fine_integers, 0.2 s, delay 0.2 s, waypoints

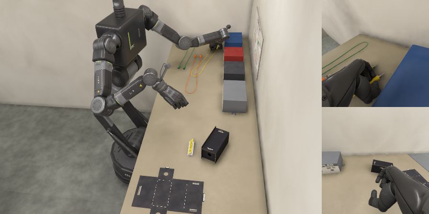R 470 -288 173, 14 40 -91, 94 -34 0, 12, tips 17 28 106, 18 66 107, 6 44 74, -10 40 66, -22 39 60. L 400 641 0, 16 36 -92, 96 -26 7, 3, tips 18 -34 105, 18 -61 106, 6 -43 73, -10 -40 65, -22 -39 59. Base. Camera 930 -1379 1112, -36 69 -63, 91 42 -7
47022,-28814,17307,-23313,-16331,-5163,1176,1739,2800,10611,1765,6585,10743,599,4366,7427,-986,4036,6586,-2150,3906,5953,40031,64086,-26,-22911,-17838,-5280,326,1783,-3377,10491,1843,-6086,10615,624,-4320,7287,-976,-4012,6498,-2158,-3906,5861,0,0,0

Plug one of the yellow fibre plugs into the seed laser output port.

47007,-28845,17304,-23305,-16322,-5194,1175,1733,2789,10615,1769,6583,10727,596,4369,7439,-992,4004,6588,-2057,3898,5918,40061,64150,-567,-23023,-17738,-5318,861,1782,-3015,10651,1823,-6444,10767,621,-4330,7386,-989,-4007,6614,-2057,-3898,5916,-17,-1,0
